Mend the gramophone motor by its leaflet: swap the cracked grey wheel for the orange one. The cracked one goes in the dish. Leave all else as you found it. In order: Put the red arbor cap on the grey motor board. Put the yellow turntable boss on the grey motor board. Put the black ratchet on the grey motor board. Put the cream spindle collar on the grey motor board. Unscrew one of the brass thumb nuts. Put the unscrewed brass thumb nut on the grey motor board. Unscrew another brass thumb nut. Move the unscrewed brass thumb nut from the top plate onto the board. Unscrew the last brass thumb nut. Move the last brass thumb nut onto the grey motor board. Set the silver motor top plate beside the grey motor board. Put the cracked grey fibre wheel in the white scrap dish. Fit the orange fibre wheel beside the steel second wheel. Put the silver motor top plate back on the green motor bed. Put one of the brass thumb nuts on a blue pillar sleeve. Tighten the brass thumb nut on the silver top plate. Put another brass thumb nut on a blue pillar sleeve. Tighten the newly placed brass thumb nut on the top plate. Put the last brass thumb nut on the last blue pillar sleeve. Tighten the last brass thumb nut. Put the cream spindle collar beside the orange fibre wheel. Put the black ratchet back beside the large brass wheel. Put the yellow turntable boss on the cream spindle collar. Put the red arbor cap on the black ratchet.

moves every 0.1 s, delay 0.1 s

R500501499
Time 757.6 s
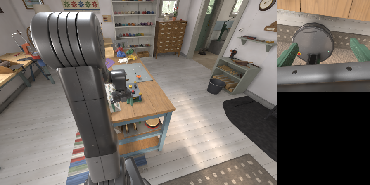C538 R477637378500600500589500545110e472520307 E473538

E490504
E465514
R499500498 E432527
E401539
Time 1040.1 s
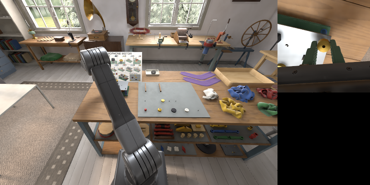C542 R426652435500600500404500471026e459556357 E503541

R501503499
hold
hold
R501501499
R501504499500502500500
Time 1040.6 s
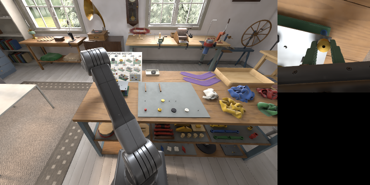C542 R426653435500600500404500471026e458556357 E503541

R501503499500512500500
R501500499501525500500
R501500499500541500500
R501500499500554500500
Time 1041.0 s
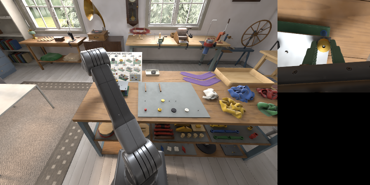C542 R426654435500600500400500496026e458556357 E503541

R501500499500559500500
R501500499500560500500
R501500499500560500500
R501500499500560500500
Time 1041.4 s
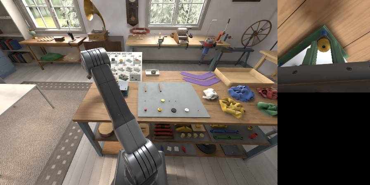C542 R426654435500600500432500574026e458556357 E503541

R501500499500560500500
R501500499500560500500
R501500499500560500500
R501500499500560500500
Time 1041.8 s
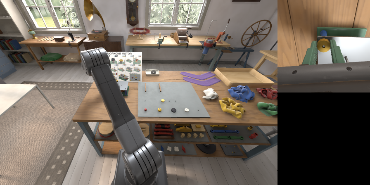C542 R426655435500600500514500599026e458556357 E503541

R501500499500560500500
R501500499500560500500
R501500499500560500500
R501500499500560500500
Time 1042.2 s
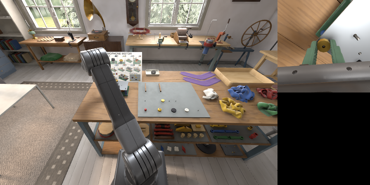C542 R426655435500600500586500551026e458556357 E503541

R501500499500560500500
R501500499500560500500
R501500499500560500500
R501500499500560500500
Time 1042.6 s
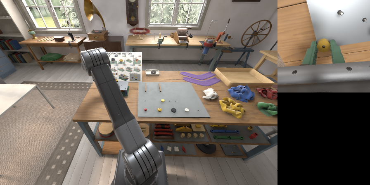C542 R426655435500600500594500466026e458556357 E503541

R501500499500560500500
R501500499500560500500
R501500499500560500500
R501500499500560500500
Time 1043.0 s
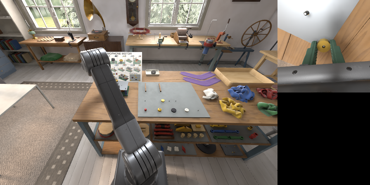C542 R426655435500600500533500406026e458556357 E503541

R501500499500560500500
R501500499500558500500
R501500499500548500500
R501500499500535500500
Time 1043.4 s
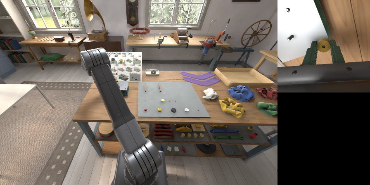C542 R426655435500600500451500413026e458557357 E503541

R501500499500519500500
hold
hold
hold
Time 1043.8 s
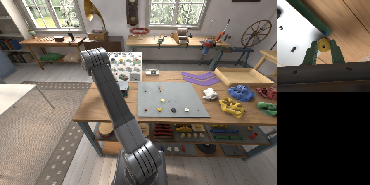C542 R426655435500600500431500427026e458557357 E503541

R501500499500499500515
R501500499500499500508
hold
hold
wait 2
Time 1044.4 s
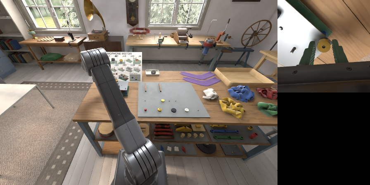C542 R426655435500600500432500427034e458557357 E503541

R501499499500494500500
R501499499500483500500
R501499499500468500500
R501498499500454501500
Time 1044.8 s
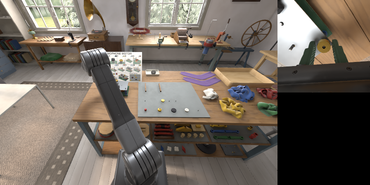C542 R426655435501600500452500412034e458557357 E503541

R501498499500446501500
R501499500501443500500
R500499499501442500500
R500499499500443500500
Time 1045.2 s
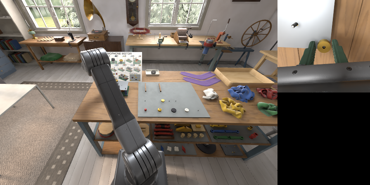C542 R426655435500600500532500405034e458556357 E503541

R501499499500443500500
R502499499500443500500
R501498499500443500500
R501499499500443500500
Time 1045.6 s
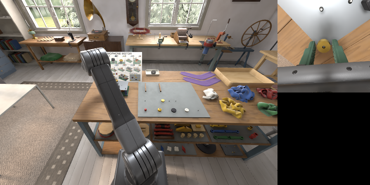C542 R426655435500600500592500461034e458556357 E503541

R501499499500443500500
R501499499500443500500
R501499499500443500500
R501499499500443500500
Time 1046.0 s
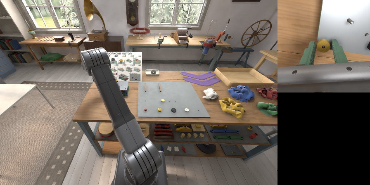C542 R426655435500600500591500542034e458556357 E503541

R501499499500443500500
R501499499500443500500
R500499499500443500500
R500498499500442500500
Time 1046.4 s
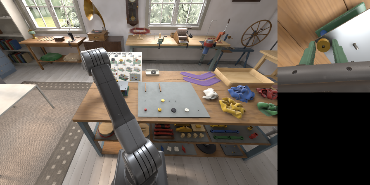C542 R426655435500600499528501596034e458557357 E503541

R501498499501442500500
R501499499501443500500
R501499499500443500500
R501499499500443500500
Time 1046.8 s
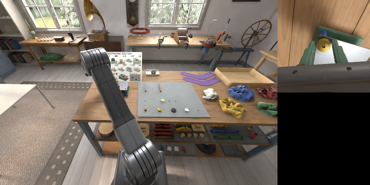C542 R426655435500600500447500584034e458557357 E503541

R501499499500449500500
R501499499500461500500
R501499499500475500465
R501499499500489501500
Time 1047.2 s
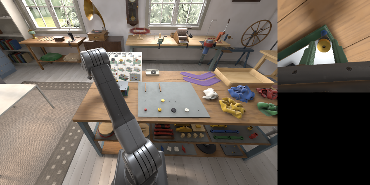C542 R426655435501600500408501540034e458557357 E503541

hold
hold
hold
hold
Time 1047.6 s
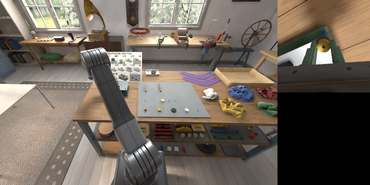C542 R426655435500600500408500538027e458556357 E503541

R501498499500509500500
R501499499500526499500
R501499499500543499500
R501499499500553500500
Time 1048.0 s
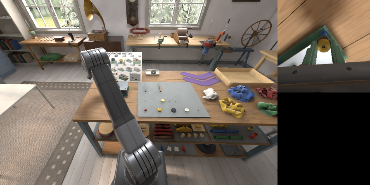C542 R426655435500600500426500568027e458556357 E503541

R501499499500558500500
R501499499500560500500
R501499499500560500500
R501499499500560500500
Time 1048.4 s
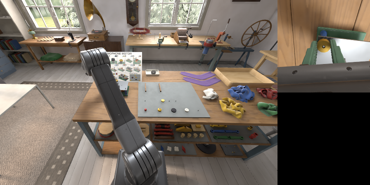C542 R426655435500600500504500600027e458556357 E503541

R501499499500560500500
R501499499500560500500
R501499499500560500500
R501499499500560500500
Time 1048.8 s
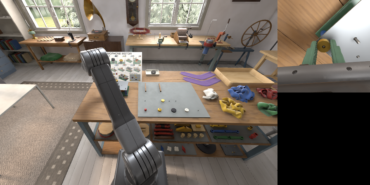C542 R426655435500600500580500560027e458556357 E503541

R501499499500560500500
R501499499500560500500
R501499499500560500500
R501499499500560500500
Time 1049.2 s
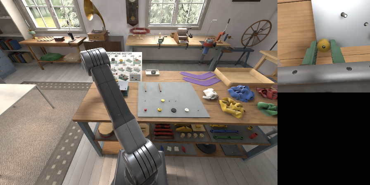C542 R426655435500600500597500476027e458556357 E503541

R501499499500560500500
R501499499500560500500
R501499499500560500500
R501499499500560500500
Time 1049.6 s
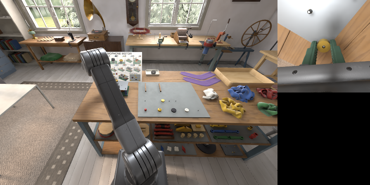C542 R426655435500600500542500409027e458557357 E503541

R501499499500560500500
R501499499500560500500
R501499499500556500500
R501499499500550500500
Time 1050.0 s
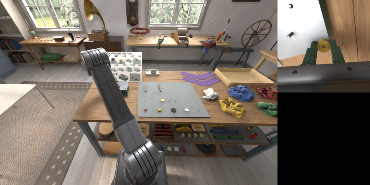C542 R426655435500600500459500409027e458557357 E503541

R501499499500536500500
R501498499500517500500
hold
hold
